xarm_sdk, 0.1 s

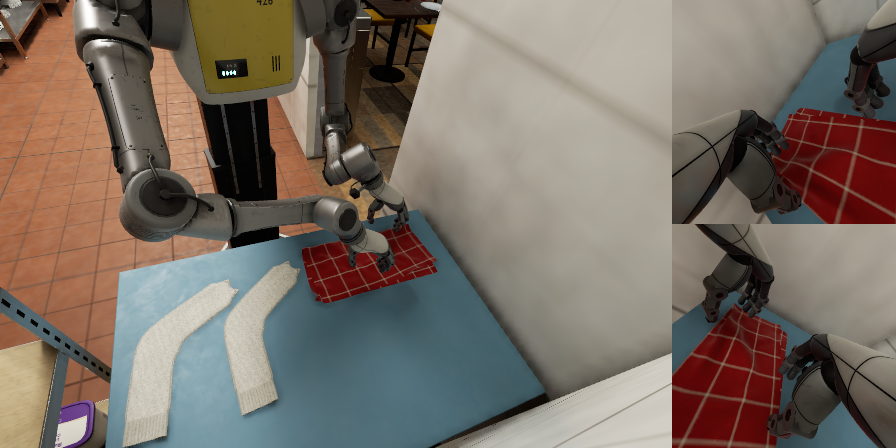R 508 157 928, 0 -1 -100, 39 92 -1, 59, tips 12 13 134, 25 88 135, 7 89 136, -11 89 131. L 410 283 925, 0 1 -100, -64 -77 -1, 60, tips 12 -13 134, 25 -89 136, 7 -89 136, -11 -89 132. Base. Camera 872 -219 1642, -54 38 -75, 48 87 10
right.set_servo_cartesian([508.4, 156.7, 927.6, -179.3, 0.2, 157.2])
right.set_gripper_position(485)
right.move_thumb(12.5, 13.1, 133.6)
right.move_index(25.2, 88.3, 135.4)
right.move_middle(6.8, 88.6, 135.5)
right.move_ring(-11.5, 89.2, 131.1)
left.set_servo_cartesian([409.7, 283.0, 925.1, -179.6, 0.0, -40.0])
left.set_gripper_position(490)
left.move_thumb(12.3, -12.8, 134.4)
left.move_index(25.1, -88.9, 135.5)
left.move_middle(6.6, -88.7, 135.6)
left.move_ring(-11.3, -89.0, 131.7)
base.move(0.0, 0.0, 0.0)

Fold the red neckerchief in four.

right.set_servo_cartesian([513.2, 181.3, 910.4, -179.7, 0.3, 166.5])
right.set_gripper_position(484)
right.move_thumb(12.7, 12.8, 133.5)
right.move_index(25.8, 87.9, 135.4)
right.move_middle(6.7, 88.1, 135.4)
right.move_ring(-11.5, 89.3, 131.1)
left.set_servo_cartesian([408.7, 260.9, 908.3, -179.9, 0.0, -35.8])
left.set_gripper_position(489)
left.move_thumb(12.4, -12.0, 134.2)
left.move_middle(6.5, -88.2, 135.3)
left.move_ring(-11.2, -89.2, 131.8)
base.move(0.0, -0.1, 0.0)
